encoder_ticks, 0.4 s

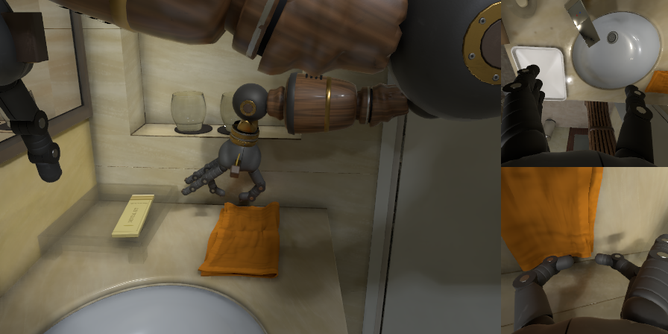R joints 21 14 68 5 -77 -8, 611 -393 45, 21 -15 -97, 98 8 20, 30, tips 0 -25 129, 23 102 130, 0 23 131, -23 103 129. L joints 54 0 62 0 -115 90, 700 237 313, 0 0 -100, 0 -100 0, 126, tips 0 76 145, 23 -74 147, 0 -74 147, -23 -74 147. Torso joints 905. Camera 484 522 445, 8 -94 -33, -100 -9 0
2283,2205,2827,2109,1172,1958,30,0,-25,129,23,102,130,0,23,131,-23,103,129,2658,2048,2748,2048,738,3072,126,0,76,145,23,-74,147,0,-74,147,-23,-74,147,905

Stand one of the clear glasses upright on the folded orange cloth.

2255,2182,2966,2107,1075,1967,30,0,-25,130,23,103,130,0,23,131,-23,102,129,2658,2049,2749,2049,738,3072,126,0,76,145,23,-74,147,0,-74,147,-23,-74,147,905
